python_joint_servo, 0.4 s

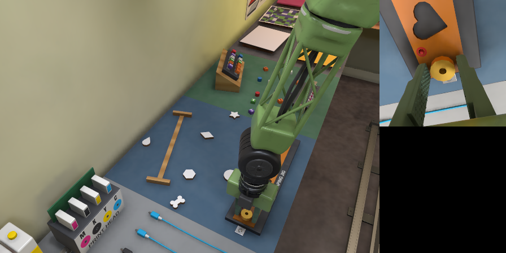R joints -20 30 139 0 12 110, 550 180 26, 0 0 -100, -100 1 0, 36. Torso joints 602. Base. Camera 449 649 753, 37 -65 -67, -87 -50 -1
arm.servo_j([-0.351, 0.519, 2.418, 0.004, 0.204, 1.927])
arm.gripper.move(0.036)
torso.move(0.602)
base.move(0.000, 0.000, 0.000)

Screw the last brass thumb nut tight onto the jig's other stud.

arm.servo_j([-0.351, 0.519, 2.417, 0.003, 0.205, 1.275])
